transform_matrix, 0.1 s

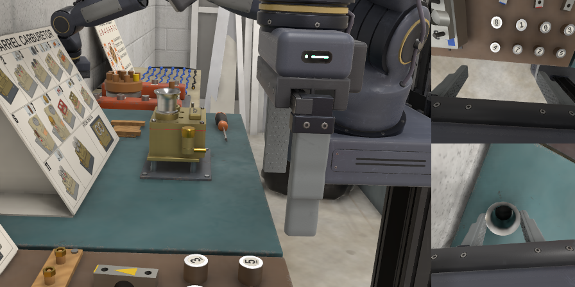R 697 -373 832, 12 -21 -97, -87 -50 0, 51. L 260 587 989, 0 0 -100, 0 -100 0, 110. Base. Camera 331 936 1128, -4 -95 -30, -100 3 5
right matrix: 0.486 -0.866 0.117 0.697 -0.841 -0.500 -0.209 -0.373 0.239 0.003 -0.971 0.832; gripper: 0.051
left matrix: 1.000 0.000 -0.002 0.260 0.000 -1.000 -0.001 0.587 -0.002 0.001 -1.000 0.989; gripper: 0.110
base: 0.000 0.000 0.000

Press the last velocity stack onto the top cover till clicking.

right matrix: 0.485 -0.866 0.122 0.695 -0.840 -0.500 -0.212 -0.371 0.245 0.001 -0.970 0.832; gripper: 0.042
left matrix: 1.000 0.000 -0.002 0.260 0.000 -1.000 0.000 0.587 -0.002 0.000 -1.000 0.988
